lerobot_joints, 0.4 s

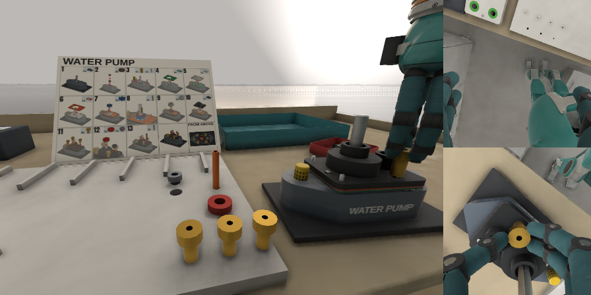R joints 44 116 -35 135 108 -74 -72, 283 -372 114, -1 0 -100, -37 93 1, 20, tips 0 -18 145, 12 19 146, -12 19 146. L joints 138 85 -83 101 -51 114 -37, 344 276 398, 0 0 -100, 0 -100 0, 126, tips 0 75 145, 12 -74 147, -12 -74 147. Torso joints 474. Base. Head -29 18. Camera 190 -45 189, 83 -45 -31, -48 -88 0
{"right_j1.pos": 44.3, "right_j2.pos": 116.2, "right_j3.pos": -35.1, "right_j4.pos": 134.8, "right_j5.pos": 108.4, "right_j6.pos": -73.6, "right_j7.pos": -71.8, "right_grip.pos": 16, "right_thumb_x.pos": 0.0, "right_thumb_y.pos": -18.3, "right_thumb_z.pos": 144.8, "right_index_x.pos": 11.5, "right_index_y.pos": 19.2, "right_index_z.pos": 145.9, "right_middle_x.pos": -11.5, "right_middle_y.pos": 18.7, "right_middle_z.pos": 145.9, "left_j1.pos": 137.7, "left_j2.pos": 84.5, "left_j3.pos": -82.7, "left_j4.pos": 100.6, "left_j5.pos": -51.0, "left_j6.pos": 114.2, "left_j7.pos": -37.0, "left_grip.pos": 100, "left_thumb_x.pos": 0.0, "left_thumb_y.pos": 75.1, "left_thumb_z.pos": 145.4, "left_index_x.pos": 11.5, "left_index_y.pos": -74.1, "left_index_z.pos": 146.5, "left_middle_x.pos": -11.5, "left_middle_y.pos": -74.1, "left_middle_z.pos": 146.5, "t1.pos": 473.8, "forward.pos": 0.0, "left.pos": 0.0, "turn_left.pos": 0.0, "pan.pos": -28.6, "tilt.pos": 18.3}

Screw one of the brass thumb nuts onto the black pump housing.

{"right_j1.pos": 45.5, "right_j2.pos": 115.8, "right_j3.pos": -35.9, "right_j4.pos": 135.1, "right_j5.pos": 107.9, "right_j6.pos": -73.8, "right_j7.pos": -125.6, "right_grip.pos": 15, "right_thumb_x.pos": 0.0, "right_thumb_y.pos": -17.2, "right_thumb_z.pos": 144.4, "right_index_x.pos": 11.5, "right_index_y.pos": 18.4, "right_index_z.pos": 145.7, "right_middle_x.pos": -11.5, "right_middle_y.pos": 17.7, "right_middle_z.pos": 144.9, "left_j1.pos": 137.7, "left_j2.pos": 84.5, "left_j3.pos": -82.7, "left_j4.pos": 100.6, "left_j5.pos": -51.0, "left_j6.pos": 114.2, "left_j7.pos": -36.9, "left_grip.pos": 100, "left_thumb_x.pos": 0.0, "left_thumb_y.pos": 75.1, "left_thumb_z.pos": 145.4, "left_index_x.pos": 11.5, "left_index_y.pos": -74.1, "left_index_z.pos": 146.5, "left_middle_x.pos": -11.5, "left_middle_y.pos": -74.1, "left_middle_z.pos": 146.5, "t1.pos": 473.8, "forward.pos": 0.1, "left.pos": 0.0, "turn_left.pos": 0.0, "pan.pos": -28.4, "tilt.pos": 18.2}
